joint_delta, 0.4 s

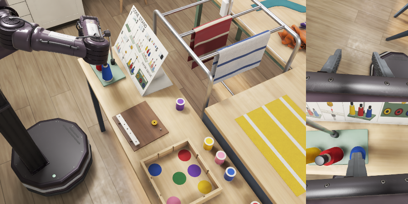R joints 74 50 -102 114 -63 -37 -24, 443 -188 167, 34 -5 -94, -15 -99 0, 0. L joints 60 117 -123 120 -4 -8 -104, 228 478 133, 42 0 -91, 0 -100 0, 64. Torso joints 884. Base. Camera -126 -1197 1327, 39 44 -81, 74 -67 0

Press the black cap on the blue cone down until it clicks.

R489497494487520496484501 L501499502500497499502500 B500500500
